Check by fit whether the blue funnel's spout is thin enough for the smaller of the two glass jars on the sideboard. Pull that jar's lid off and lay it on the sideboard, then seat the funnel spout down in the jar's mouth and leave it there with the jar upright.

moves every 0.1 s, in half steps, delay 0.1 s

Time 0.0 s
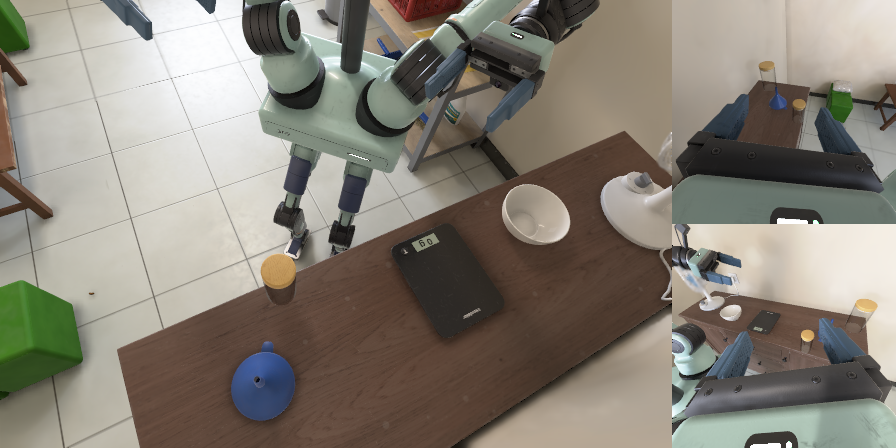C562 R457582370573531439439488421094e452563470 L551591347432530433437522574094e614590455

hold
R501504498 L497502497
R502510492 L492508493502502499500
R504528480503498503500 L478520483506506495500
R507552462505496504500 L461538470509510492500
R512576447507496506500 L443554454514512489500
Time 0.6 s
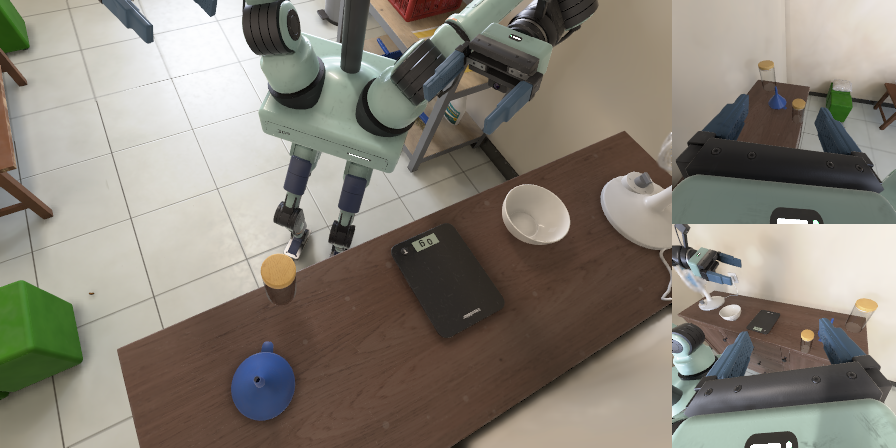C562 R458584369573531439439488421094e452563469 L549592346431531434437521575094e614589454

R515594434508494507500 L429568444517516486500
R518604426508494507500 L422574439519516485500
R518610424510494507500 L418578438520518483500
R519614422510494507500 L418580438520518483500
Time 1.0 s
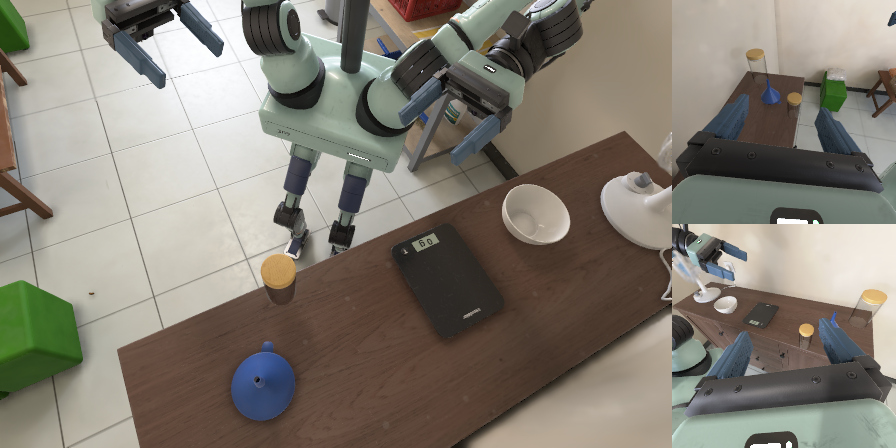C562 R460598358574537443443490419094e448561456 L539602337429541444446519582094e613578435

R518614424510494507500 L418582440520518483500
R520614425510494507500 L417580442517518484500
R520612425510494507500 L416582444517518484500e440460363
R522612425510494509500 L416582446517518484500e427464368
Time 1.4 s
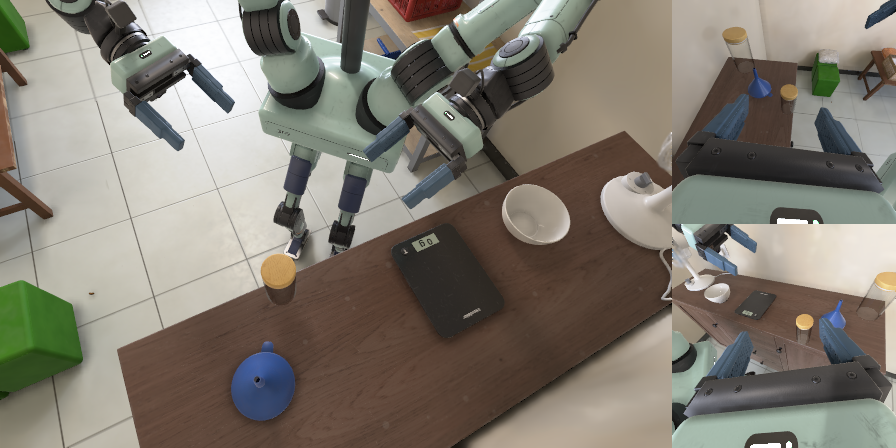C562 R463613348574542448446492416094e445561443 L527613329428552454455514588094e608571419

R524612426510494509500 L418582446520518483500e408466375
R526614426510494509500 L417584450520518483500e379462387
R527614429510494507500 L418586453520518483500
R529614429510494507500 L418584459517518484500
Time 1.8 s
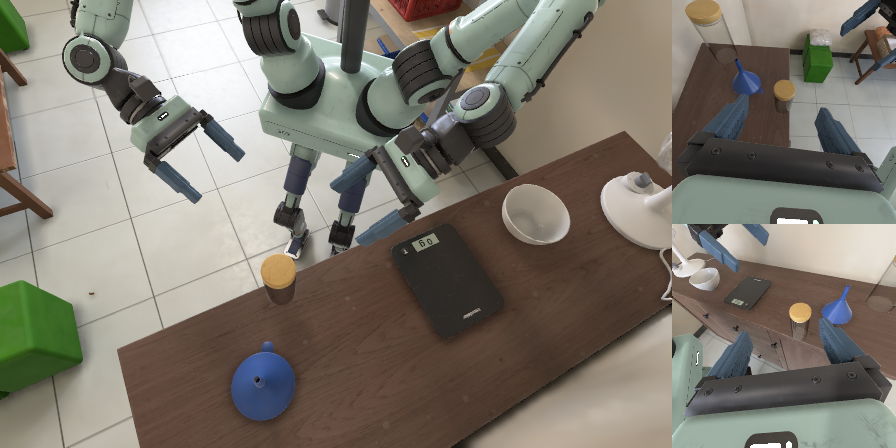C562 R466631336574548453449494414094e442565426 L515626320429562468465508593094e596566399

R533614432510494507500 L425578463515516486500
R536614434508496509500 L437564473512512489500
R540614437508496507500 L455548483509508492500
R544608442508496507500 L473528492
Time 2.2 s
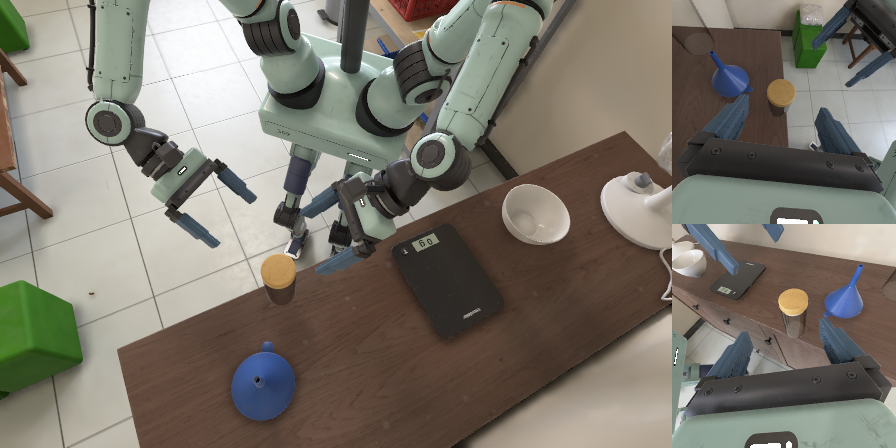C562 R471648326574553458452497412094e442572408 L503638314432570480474502597094e569561387

R544602449508494507500 L488514497
R539582461507496506500
R528558475505498506500
R517534486
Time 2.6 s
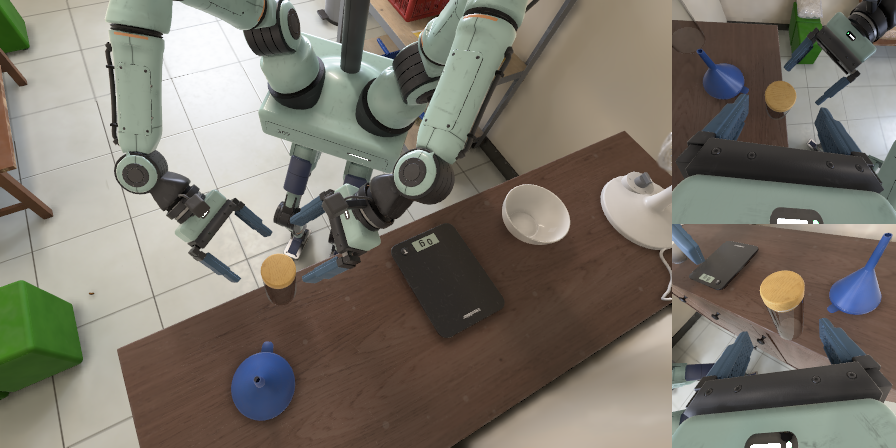C562 R478664317573557463455499411094e444581394 L499642313433572483476500597094e562562384

hold
hold
hold
hold
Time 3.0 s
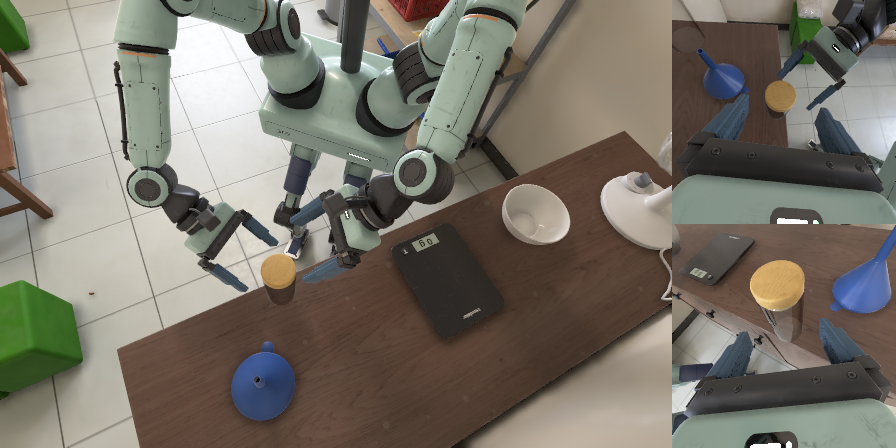C562 R480669315572559463455500411094e445583391 L499642313433572483476500597094e562562384

R502504499 L496502499
R508508494500498500494 L492508498500502500495
R521522485 L483518493
R534534477500498500496 L476530491500500500495
R549546469 L464542487
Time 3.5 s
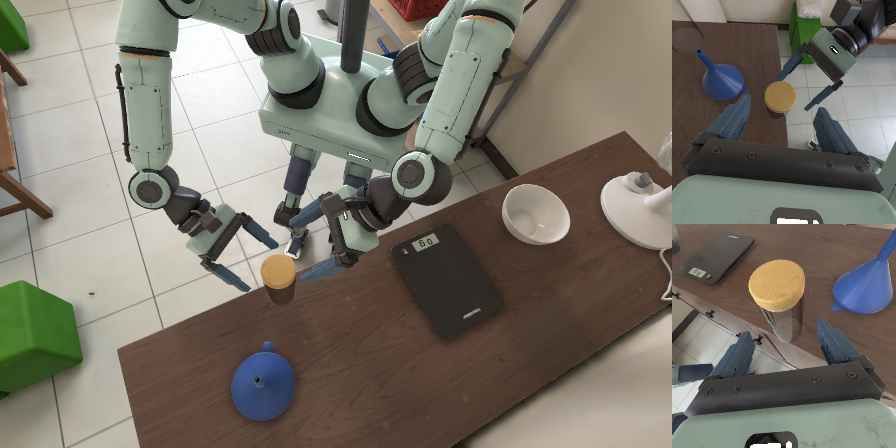C562 R481670315572559464455500410088e445584390 L499643313432572483476500597089e561562383

R554550466 L458550486
R550546471 L454552486500500500500
R542538477 L456552487
R527524485 L460544488
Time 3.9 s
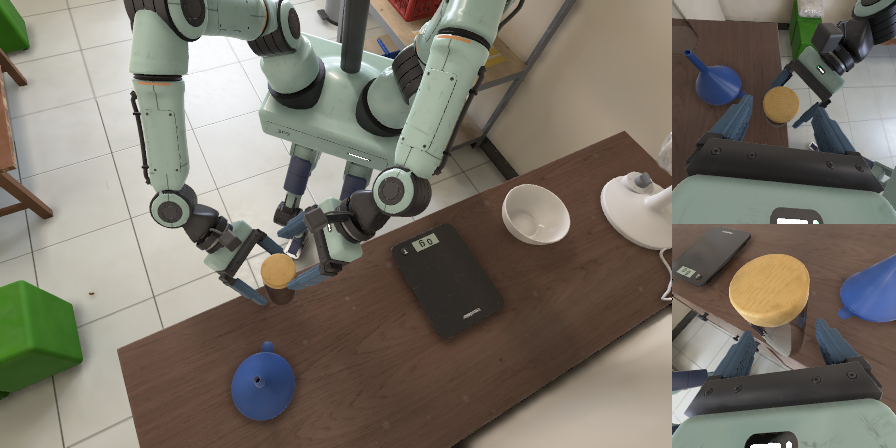C562 R489677310573559464456500410084e447590384 L493650311433572483476500597084e554565378

R517514492 L467536490500500500497
R507506496 L476524495
L486514498
hold
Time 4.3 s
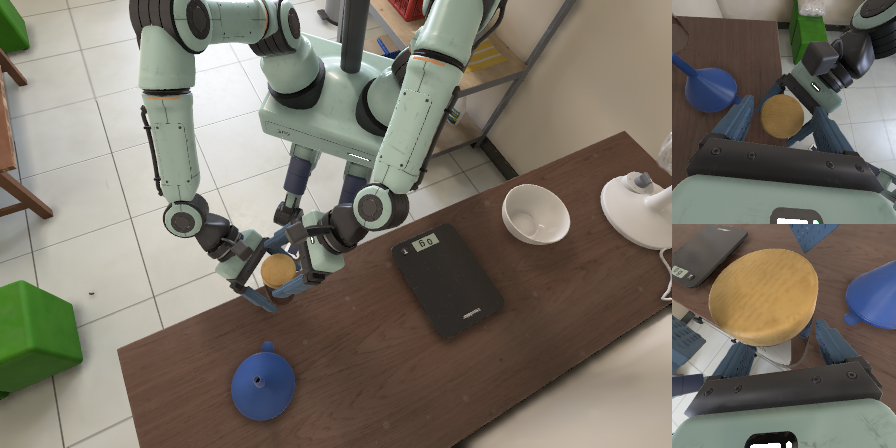C562 R492680308573559464456500410084e449592382 L487656309433572483476500597081e548568374

L498502499
hold
R500500500500500500460 L500500500500500500460
R500500500500500500460 L500500500500500500460
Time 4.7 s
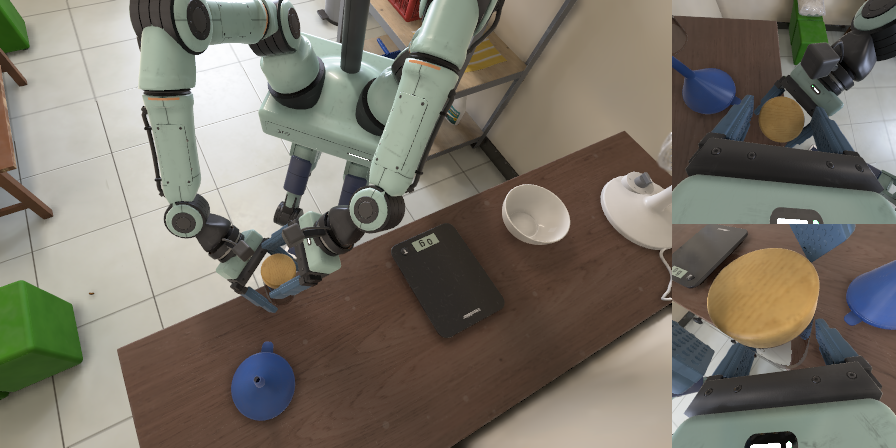C562 R492680308572559464456500410084e449592382 L486657309433572483476500597081e547568374

R500500500500500500460 L500500500500500500460
R500500500500500500490 L500500500500500500490
R500500500500500500490 L500500500500500500490
R500500500500500500490 L500500500500500500490
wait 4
L500498500
L500496500
L500486500
L502476499
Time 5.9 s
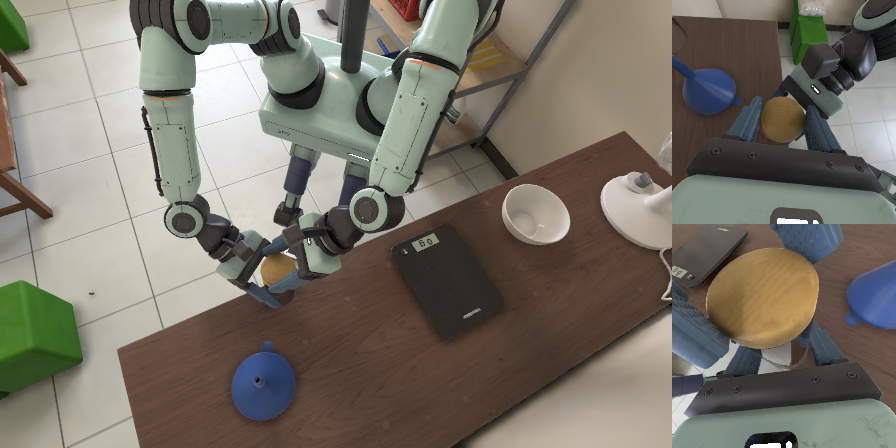C562 R492680308573559464456500410064e449592382 L486657309433572483476500597060e547568374

L509468490
L519464478
L538472457
R500500500500500500520 L554486437
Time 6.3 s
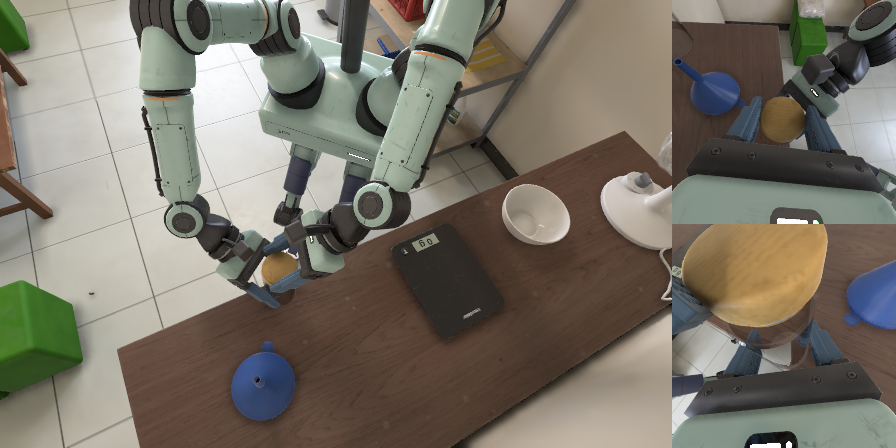C562 R492680308573559464456500410064e449592382 L488651307433572483476500597060e549567375

L569508422
L573528415e489542445
R496496501 L571552421
R490492505 L563572429
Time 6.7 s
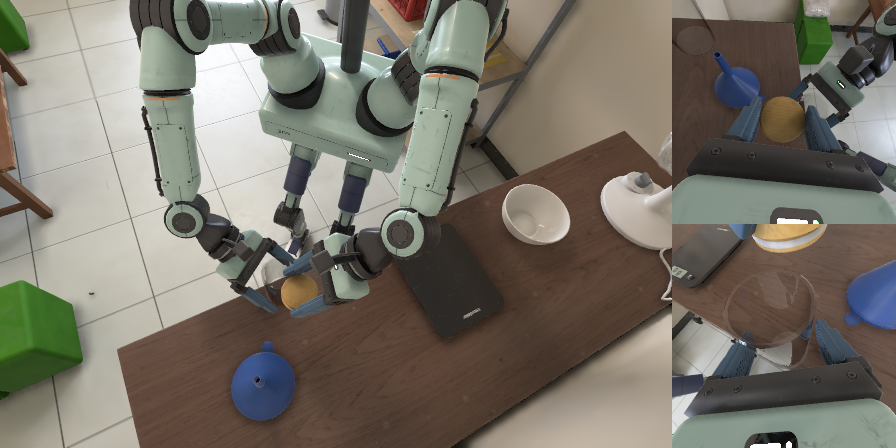C562 R492680308572559464456500410084e449592382 L498653296433572484476500597060e548570370

R473478513 L550592444
R456466522 L538606457
R441452529 L525612472
R438450534 L516610482
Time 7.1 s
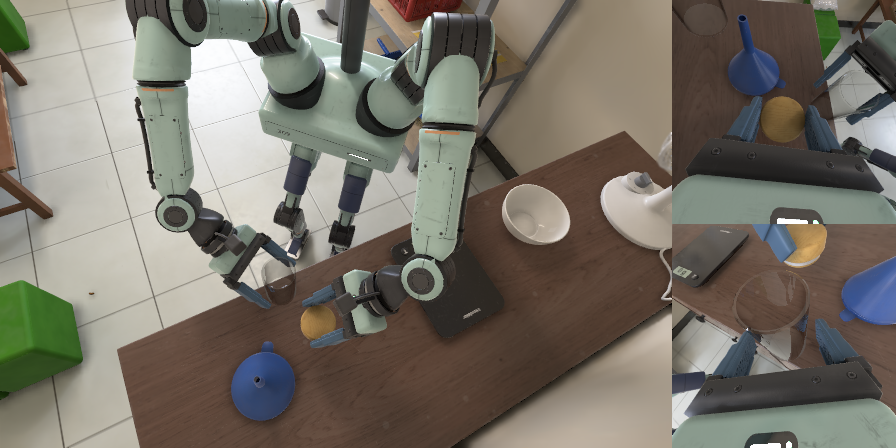C562 R488677310572559464456500410084e447590384 L506666287433572484477500597060e547580360

R448456526 L509592492
R463470518 L505570497
R480484511 L502544499
L502526501500500500524
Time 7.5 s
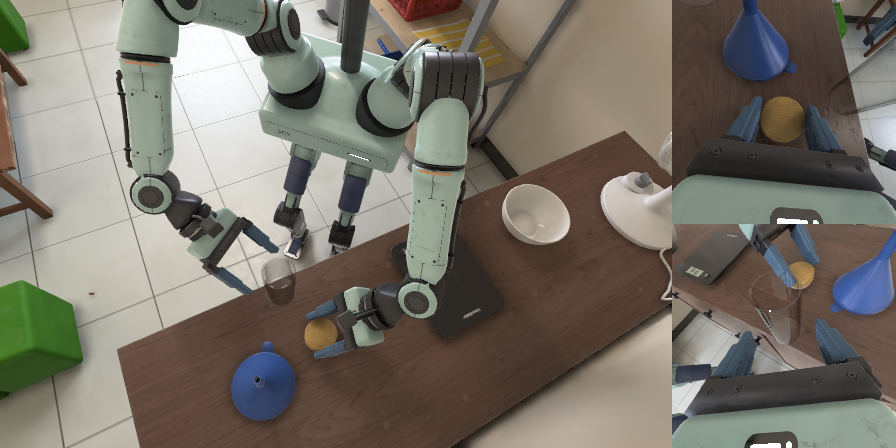C562 R481670314572559464456500410084e445585390 L507680286432572483476500597060e546588352

hold
hold
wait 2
L500494500e493498504
L500484500
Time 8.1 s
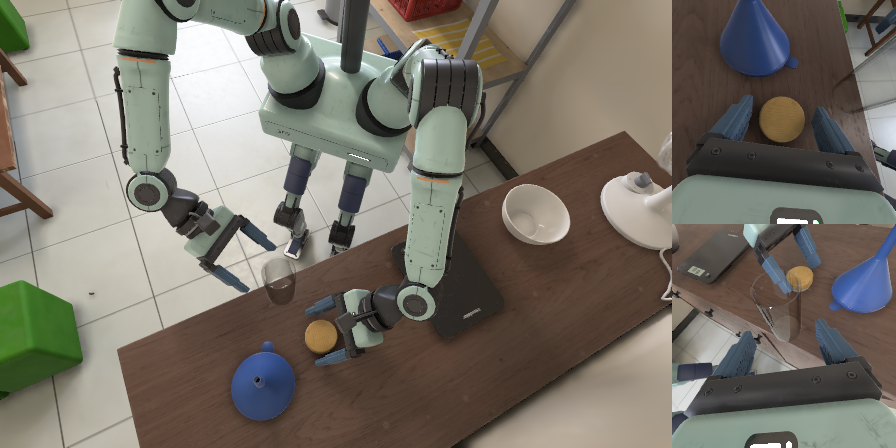C562 R480670315572559464456500410084e444585390 L507683286432572483476500597084e546590351

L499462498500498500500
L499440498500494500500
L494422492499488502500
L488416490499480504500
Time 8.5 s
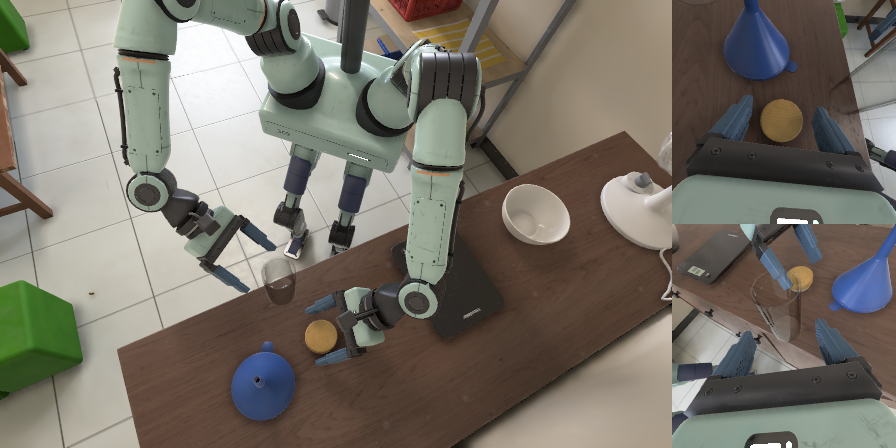C562 R480670315572559464456500410084e444585390 L507678286433572483475500597084e546588353

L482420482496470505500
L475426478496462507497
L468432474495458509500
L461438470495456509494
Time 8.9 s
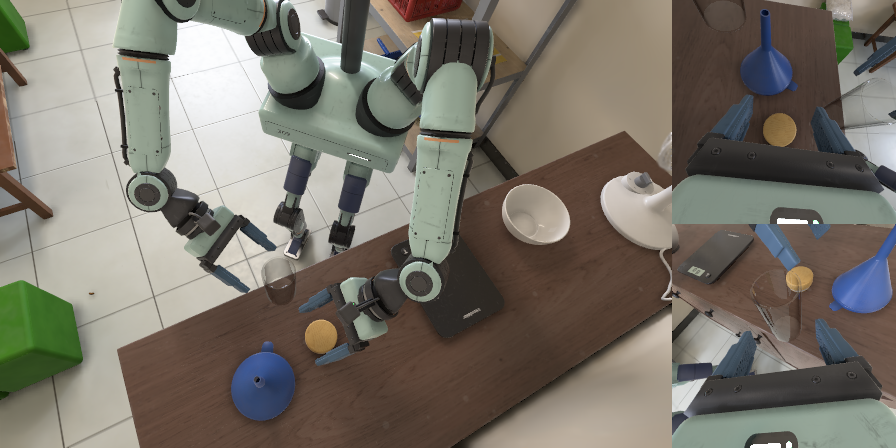C562 R480670315573559464456500410084e444585390 L504665283434570471460501592081e547579361

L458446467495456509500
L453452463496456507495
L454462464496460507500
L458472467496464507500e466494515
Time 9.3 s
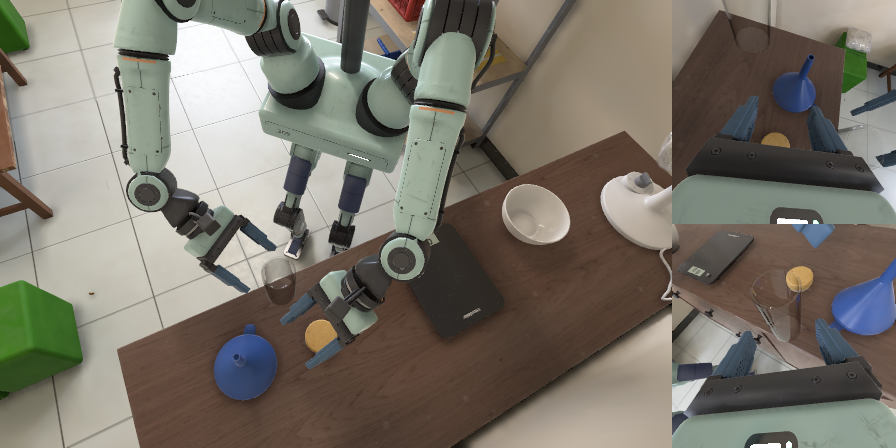C562 R480670315573559464456500410084e444585390 L499657278439566457442501582070e545576365

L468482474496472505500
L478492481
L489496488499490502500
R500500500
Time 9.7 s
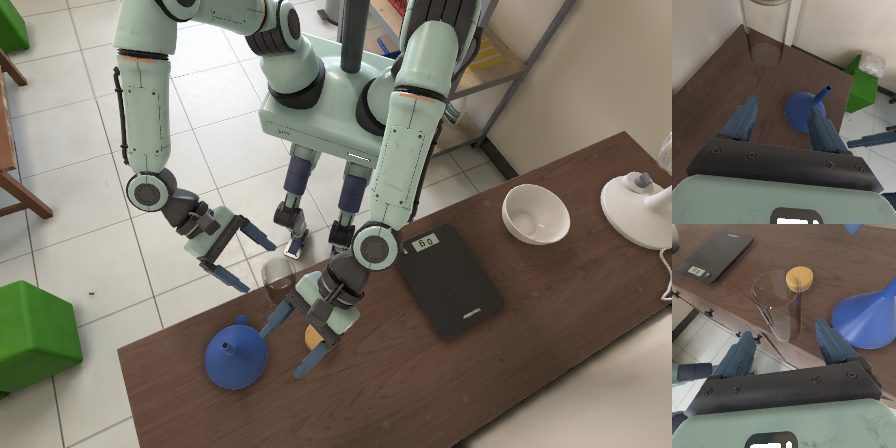C562 R480670315572559464456500410084e444585390 L493654274445564446430500571070e541575367

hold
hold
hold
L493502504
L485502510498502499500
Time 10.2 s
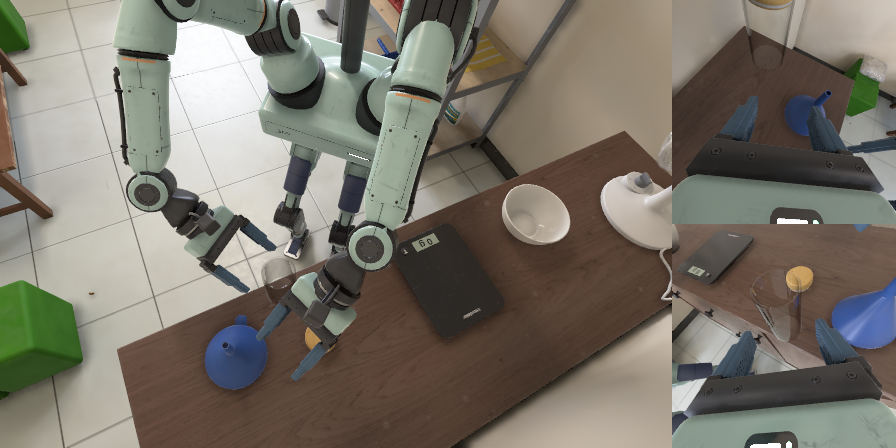C562 R480670315572559464456500410084e444585390 L492653273446563445428500570070e540575367

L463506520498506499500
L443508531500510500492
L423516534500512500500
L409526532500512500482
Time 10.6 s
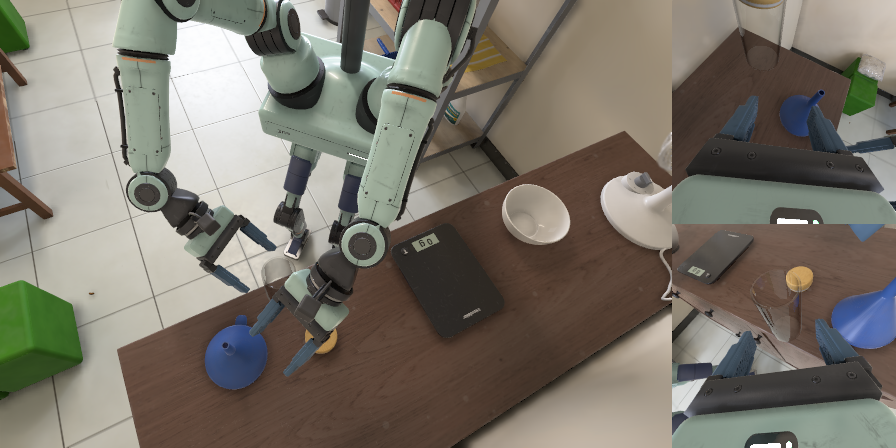C562 R480670315572559464456500410084e444585390 L488654275445563445430500571063e539575367

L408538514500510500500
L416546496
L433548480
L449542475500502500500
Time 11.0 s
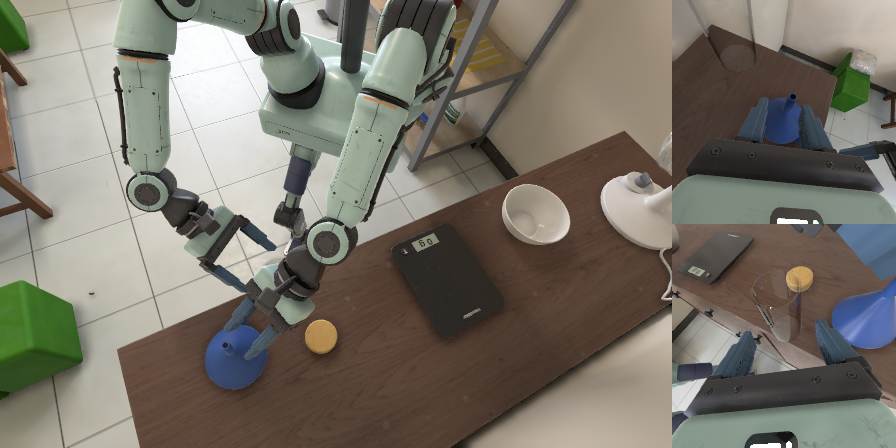C562 R480670315572559464456500410084e444585390 L473660278442563449434500575045e531581364

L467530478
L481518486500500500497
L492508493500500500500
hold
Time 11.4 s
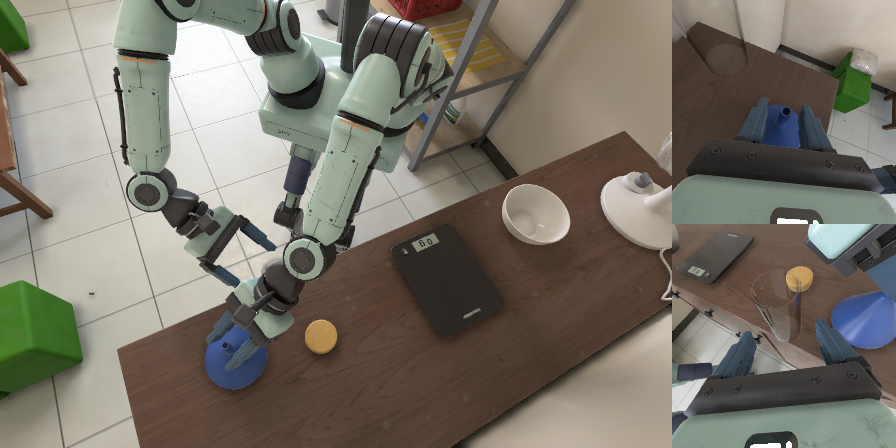C562 R480670315572559464456500410084e444585390 L468665275442563449435500576042e527586362

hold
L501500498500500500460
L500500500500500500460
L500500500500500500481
